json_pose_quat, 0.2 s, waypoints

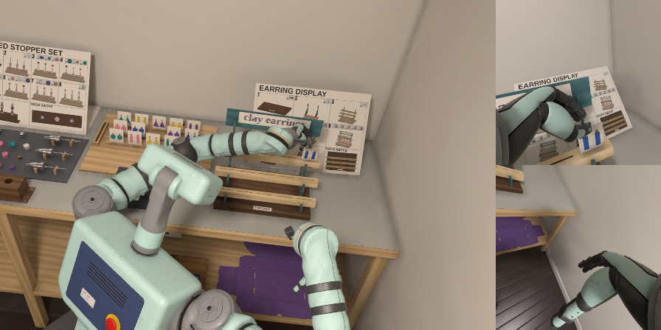R 357 -351 195, -23 13 -96, 84 -48 -26, 81, tips 13 -10 103, 18 89 104, 3 90 105. L 777 -39 225, 59 -36 -73, -72 -63 -27, 14, tips 13 -26 104, 17 -53 105, 3 -53 105. Base. Camera -275 -558 1089, 62 44 -65, 65 -75 11
{"right": {"position": [0.357, -0.351, 0.195], "rotation": [0.115, -0.857, -0.498, 0.066], "gripper": 0.081, "thumb": [0.013, -0.010, 0.103], "index": [0.018, 0.089, 0.104], "middle": [0.003, 0.090, 0.105]}, "left": {"position": [0.777, -0.039, 0.225], "rotation": [0.026, 0.825, -0.428, 0.369], "gripper": 0.014, "thumb": [0.013, -0.026, 0.104], "index": [0.017, -0.053, 0.105], "middle": [0.003, -0.053, 0.105]}, "base": [0.000, 0.000, 0.000]}

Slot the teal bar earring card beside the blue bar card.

{"right": {"position": [0.356, -0.351, 0.203], "rotation": [0.113, -0.857, -0.498, 0.063]}, "left": {"position": [0.777, -0.039, 0.236], "rotation": [0.026, 0.822, -0.432, 0.372], "gripper": 0.015, "middle": [0.003, -0.054, 0.105]}}
